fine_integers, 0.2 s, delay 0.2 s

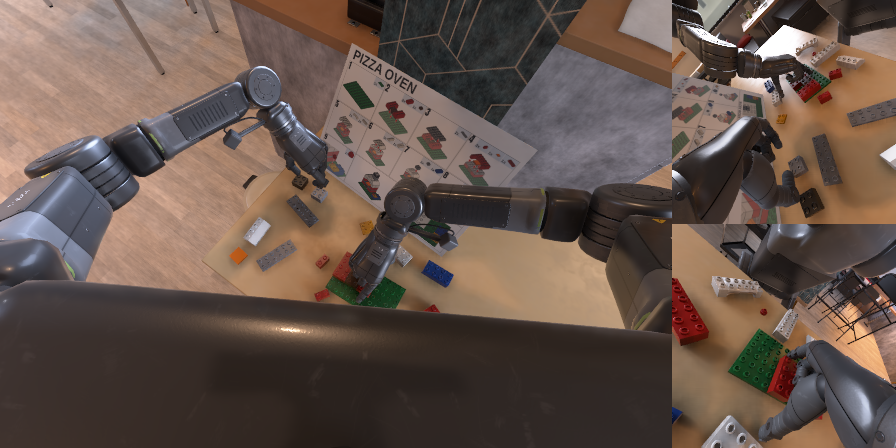R 222 -65 18, 1 -1 -100, -88 48 -2, 74, tips 15 -13 123, 16 108 123, 6 44 74, -10 40 66, -22 39 59. L 419 104 93, 0 0 -100, 50 87 0, 22, tips 17 -22 107, 17 -72 108, 6 -44 74, -10 -40 66, -22 -39 60. Base. Head 5 66. Camera 56 5 692, 39 3 -92, 9 -100 0
22181,-6507,1838,-15992,26983,-243,7361,1500,-1260,12262,1570,10817,12279,623,4386,7382,-961,3981,6612,-2160,3881,5949,41904,10427,9297,-8110,-30339,3,2158,1694,-2152,10670,1693,-7231,10778,621,-4390,7398,-963,-4036,6605,-2150,-3881,5973,0,0,0,859,11529

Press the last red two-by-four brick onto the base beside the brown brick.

22211,-6478,2480,-15984,26974,-271,7154,1506,-1272,12258,1470,10706,12284,624,4387,7393,-962,3984,6617,-2145,3876,5954,40491,10950,10352,-8510,-30220,10,2178,1690,-2161,10669,1707,-7256,10801,622,-4392,7409,-962,-4021,6540,-2132,-3874,5975,-19,-8,-2,868,11522
